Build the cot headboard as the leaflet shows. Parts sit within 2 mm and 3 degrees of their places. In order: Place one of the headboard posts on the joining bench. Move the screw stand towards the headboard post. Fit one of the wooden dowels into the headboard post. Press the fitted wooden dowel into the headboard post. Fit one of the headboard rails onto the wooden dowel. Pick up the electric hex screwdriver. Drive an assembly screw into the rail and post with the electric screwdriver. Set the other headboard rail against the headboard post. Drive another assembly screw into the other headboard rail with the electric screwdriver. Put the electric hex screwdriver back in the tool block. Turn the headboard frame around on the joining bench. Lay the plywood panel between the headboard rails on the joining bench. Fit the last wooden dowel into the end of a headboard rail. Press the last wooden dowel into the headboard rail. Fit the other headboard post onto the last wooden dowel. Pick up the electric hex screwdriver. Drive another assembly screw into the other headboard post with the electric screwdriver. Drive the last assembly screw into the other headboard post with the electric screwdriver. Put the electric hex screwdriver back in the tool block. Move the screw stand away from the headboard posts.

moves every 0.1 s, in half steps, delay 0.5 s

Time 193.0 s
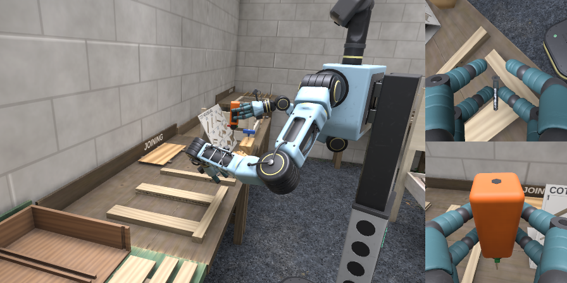C518 R528568568405528511512499599034t518475630i519526631m481526630r481476630e647592554 L510616498537567564553542426020t519518631i519482631m481490629r481510629e544573413

B490516506
hold
hold
hold
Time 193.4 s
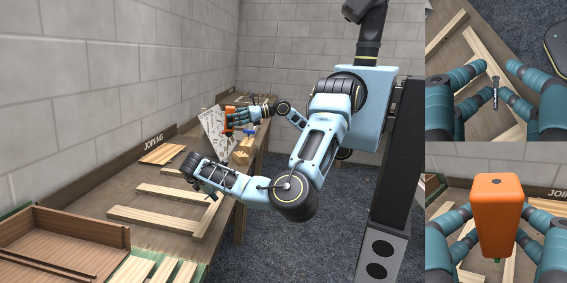C518 R521568537404528506506499600034t518475630i519526631m481526630r481476630e640592530 L507617467533567567558542430020t519518631i519482631m481490629r481510629e546573383

hold
hold
hold
hold
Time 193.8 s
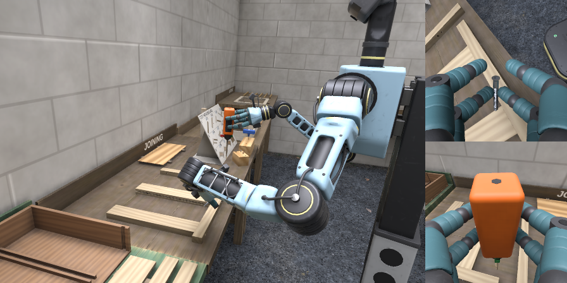C518 R520568529404528505505499600034t518475630i519526631m481526630r481476630e639592521 L506616459532567567559542430020t519518631i519482631m481490629r481510629e547573373

hold
R507500500501498497500 L504500499497502502500
R527504486504484488500 L512508489489514512500
R551510468508468476500 L520518476479528526500
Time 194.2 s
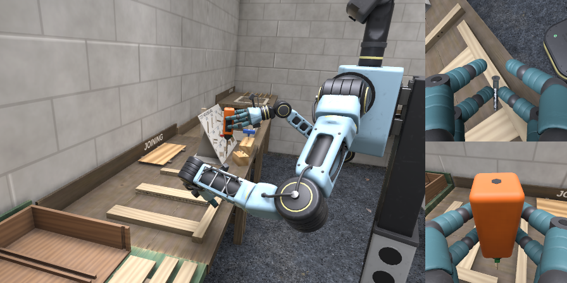C518 R520568530404528505505500600034t518475630i519526631m481526630r481476630e639592521 L506616460532567567558542430020t519518631i519482631m481490629r481510629e547573373

R569514455511454466500 L527526469472540536500
R577518450513448462500 L532530469468546539500
R580522448515442465500 L531532467467548540500
R581526445516440470500 L531532467465548541500
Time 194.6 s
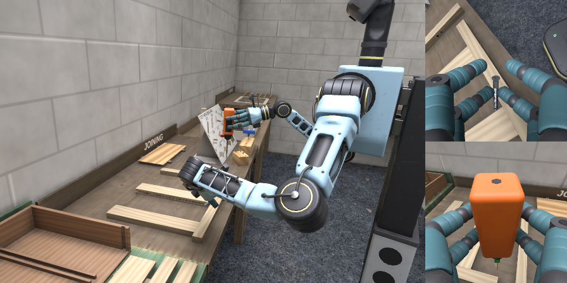C518 R520569529404530503502499600034t518475630i519526631m481526630r481476630e639592522 L507617459532569565556541428020t519518631i519482631m481490629r481510629e546573373

R580528443516436477500 L531532464465546541500
R580532440516434484500 L531532464465546541500
R578536440514432493500 L533532463465546541500
R575540439514432500500 L532534466467546540500
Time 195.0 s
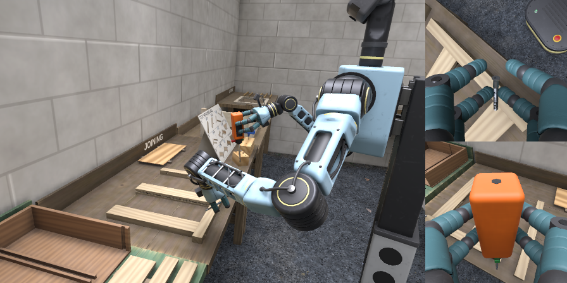C518 R532572521414547481476494597034t518475630i519526631m481526630r481476630e643588534 L511622454529584545529537412020t519518631i519482631m481490629r481510629e544569370

R570542435516432506500 L527542469468544539500
R566546433516434513500 L522552473470540535500
R561550429517436518500 L510566483480528524500
R557554425517436522500 L500572493487516513500
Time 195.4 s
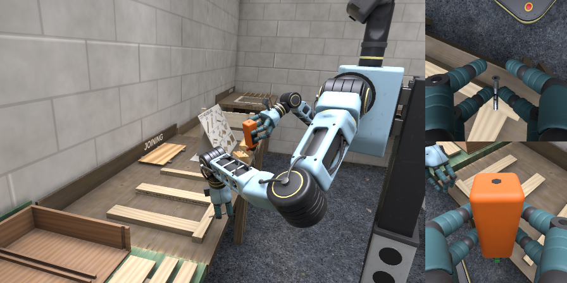C518 R542577513428558461447491584034t518475630i519526631m481526630r481476630e647585541 L515627448519595524502524403020t519518631i519482631m481490629r481510629e542566369

R552558421518438526500 L493554497495508506500
R549562418518440529500 L496530501
R543564415520442533500
R541568411521444534500
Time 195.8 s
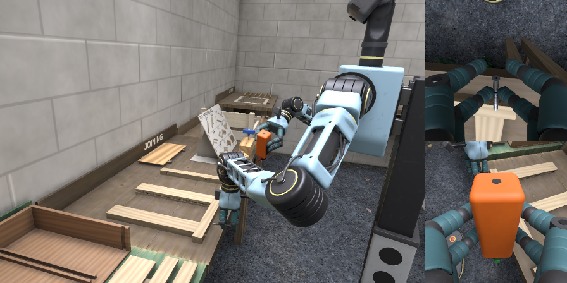C518 R553584502443560443421481559034t518475630i519526631m481526630r481476630e653582544 L518635443502600504475504403020t519518631i519482631m481490629r481510629e541566369

R538570406521448539500
R536574403521450541500
R532578398523454545500
R529582393524456546500
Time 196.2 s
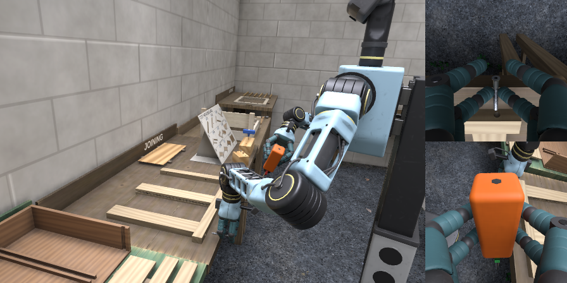C518 R561594489456559432411464527034t518475630i519526631m481526630r481476630e657581544 L517643442498600500470500405020t519518631i519482631m481490629r481510629e542569372

R528584389524460549500
R526584385525464551500
R523584385525468551500
R523584385525472551500
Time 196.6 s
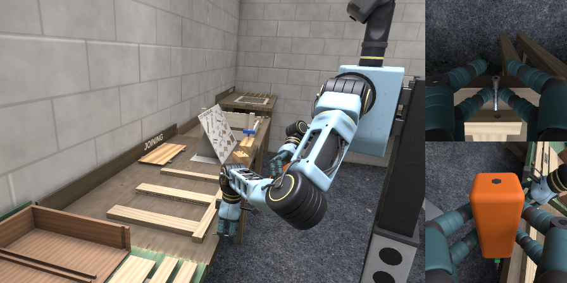C518 R567606474464559428417444496034t518475630i519526631m481526630r481476630e658583541 L517644442498600500470500405020t519518631i519482631m481490629r481510629e543570372

R520582384525478551500
R519582386524482549500
R519582386524484549500
R519576390523484547500
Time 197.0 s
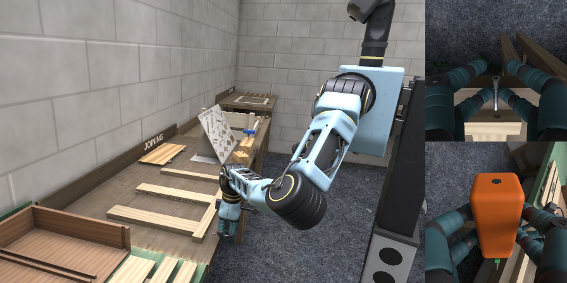C518 R571622453463559428442425469034t518475630i519526631m481526630r481476630e657587532 L517644442498600500470500405020t519518631i519482631m481490629r481510629e543570372

R515554419516488535500
hold
hold
hold
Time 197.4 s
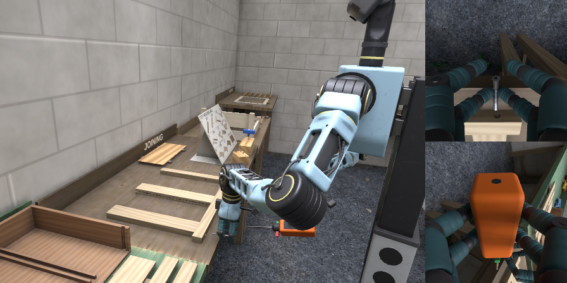C518 R573636435455557431468418453034t518475630i519526631m481526630r481476630e657591520 L517644442498600500470500405020t519518631i519482631m481490629r481510629e543570372

hold
hold
hold
hold
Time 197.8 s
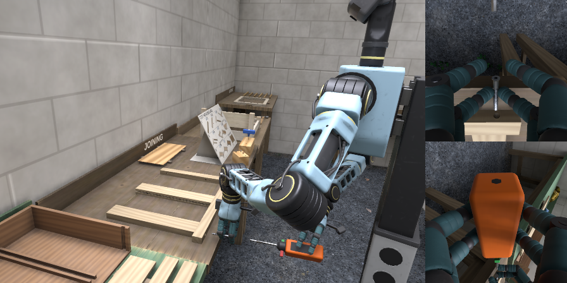C518 R575643425450555433483418446034t518475630i519526631m481526630r481476630e656592512 L517644442498600501470500405020t519518631i519482631m481490629r481510629e543570372

L502500499
R502498503501500502500
hold
hold
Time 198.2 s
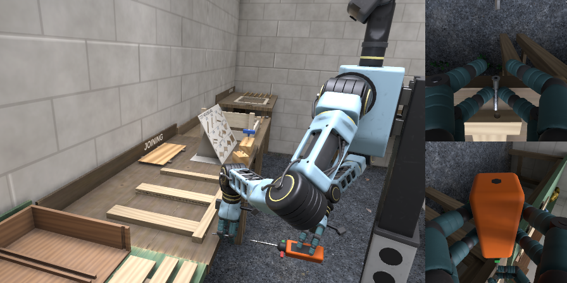C518 R575643425450555433483418445034t518475630i519526631m481526630r481476630e656592512 L517644442498600501470500405020t519518631i519482631m481490629r481510629e543570372

R503498501
L501498502
hold
L497500502501500502500
L491504504501500504500
L485506506502500506500
L483508507502500506500
L485508506
hold
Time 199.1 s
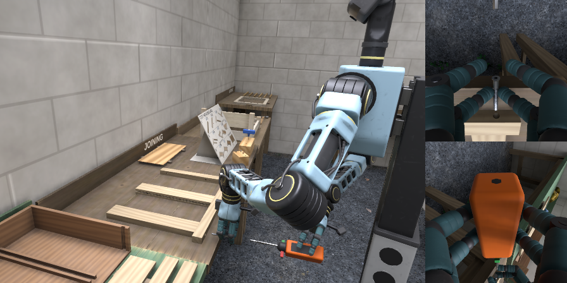C518 R575643425450555433483418445034t518475630i519526631m481526630r481476630e656592512 L517644442498600501470500405020t519518631i519482631m481490629r481510629e543570372

hold
hold
L501498502
hold
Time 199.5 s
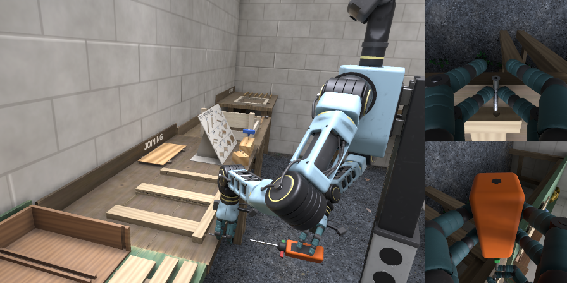C518 R575643425450555433483418445034t518475630i519526631m481526630r481476630e656592512 L515645443496600501470500405020t519518631i519482631m481490629r481510629e542570373

hold
hold
L498498501
L496498501
L494500502
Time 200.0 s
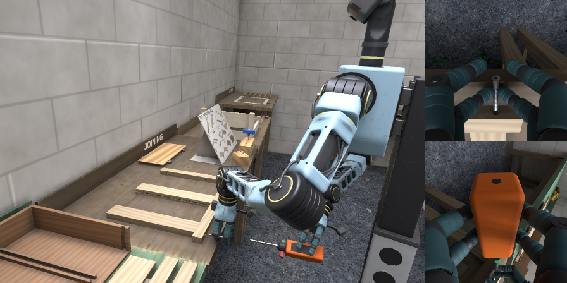C518 R575643425450555433483418445034t518475630i519526631m481526630r481476630e656592512 L513646443495600502470500405020t519518631i519482631m481490629r481510629e542570373

L494500502
L494500502
L495498503
L493498505
L493498505
L493498505
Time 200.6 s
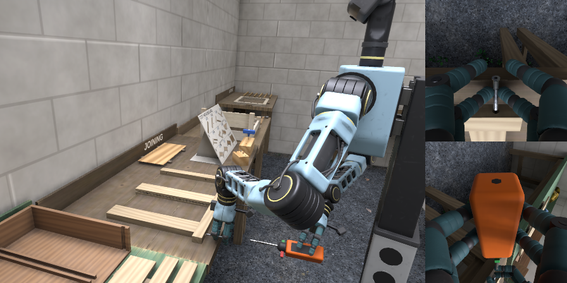C518 R575643425450555433483418445034t518475630i519526631m481526630r481476630e656592512 L512646443495600502470500405020t519518631i519482631m481490629r481510629e542571374

L491498504
L491498504
L489500505
L487500506
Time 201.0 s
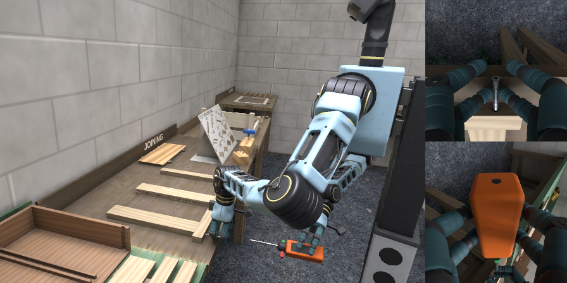C518 R575643425450555433483418445034t518475630i519526631m481526630r481476630e656592512 L511646444495600502470500405020t519518631i519482631m481490629r481510629e542571375

L487498506
L491498504
hold
hold
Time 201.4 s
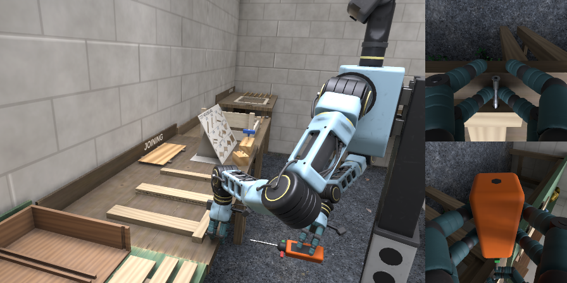C518 R575643425450555433483418445034t518475630i519526631m481526630r481476630e656592512 L509646444495600502470500405020t519518631i519482631m481490629r481510629e541571375

hold
Lt500499500i500501500m500496502r500504502
Lt500493498i500511496m500506498r500494498
Lt500484494i500525489m500519491r500481491
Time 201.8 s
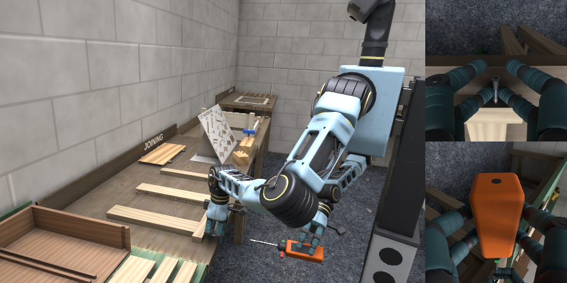C518 R575643425450555433483418445034t518475630i519526631m481526630r481476630e656592512 L507646445495600502470500405020t519518631i519482631m481490629r481510629e540572377

Lt500477488i500535479m500532479r500468479
Lt500503502i500494503m500493502r500507502
Lm500491503r500509503
Lt500508504i500487505m500490503r500511503
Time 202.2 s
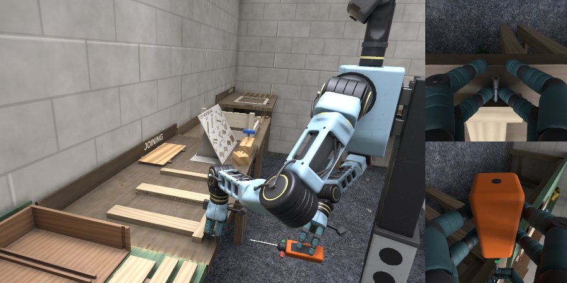C518 R575643425450555433483418445034t518475630i519526631m481526630r481476630e656592512 L507646445495600502470500405019t519518631i519482631m481489630r481511630e540572377

Lr500507502
Li500497501m500499500r500501500
R491502504 L503484501t500511500i500488500m500490499r500510499
R471508510 L506458501t500523500i500477500m500479499r500521499
